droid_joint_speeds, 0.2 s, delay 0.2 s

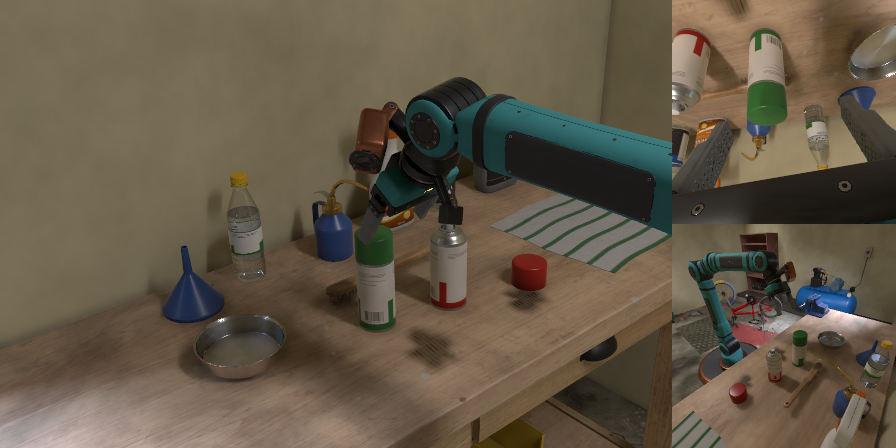R joints -6 -10 97 -7 61 6, 664 38 244, 55 -5 -83, -1 100 -6, 96. Camera -91 660 707, 75 -51 -43, -59 -81 -6

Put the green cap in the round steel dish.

[0.06, -0.01, 0.08, 0.04, -0.22, -0.07, 0.16]
